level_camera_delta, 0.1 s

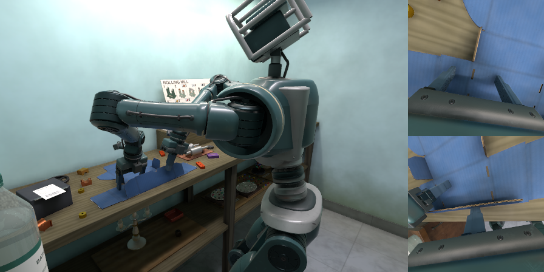R -150 390 892, -31 94 -13, 65 31 69, 0. L -298 433 842, -21 96 19, 67 0 74, 89. Base. Camera 449, 0 27 96, 100 0 0

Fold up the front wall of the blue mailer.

R486517514499501503500 L501510499499502499501 B500500500
